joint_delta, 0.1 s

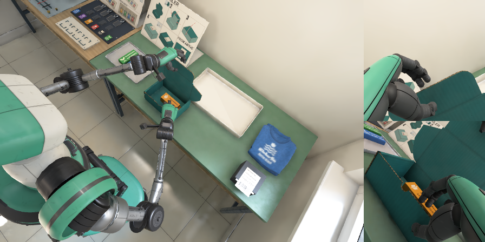R joints 22 30 -28 112 35 -44 1, 545 -66 67, 37 27 -89, 73 51 45, 37, tips 15 21 125, 23 73 125, 6 73 125, -10 40 66, -22 39 60. L joints 66 15 -47 92 7 -65 53, 678 -12 280, 55 -21 -81, -83 1 -56, 35, tips 15 -21 125, 24 -72 125, 7 -70 126, -10 -40 66, -22 -39 59. Torso joints 243. Base. Camera 163 -381 974, 39 22 -89, 66 -74 11

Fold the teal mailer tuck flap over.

R489496498497489511501501t500500500i500500500m500500500r500500500l500500499 L499494498485498508500491t500495500i500505500m500506500r500500500l500500500 B500500500
